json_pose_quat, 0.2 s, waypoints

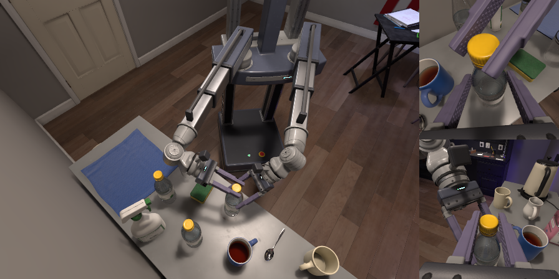R 767 -288 214, 43 84 -32, 89 -46 0, 31. L 763 -294 137, 21 -73 -65, -96 -27 0, 61. Camera 1027 -389 868, -58 3 -81, 8 100 -2
{"right": {"position": [0.767, -0.288, 0.214], "rotation": [0.303, -0.693, -0.425, -0.498], "gripper": 0.031}, "left": {"position": [0.763, -0.294, 0.137], "rotation": [0.253, 0.724, -0.548, 0.335], "gripper": 0.061}}

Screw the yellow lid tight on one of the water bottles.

{"right": {"position": [0.768, -0.289, 0.213], "rotation": [0.226, -0.750, -0.311, -0.538], "gripper": 0.026}, "left": {"position": [0.764, -0.294, 0.136], "rotation": [0.253, 0.725, -0.547, 0.335], "gripper": 0.052}}
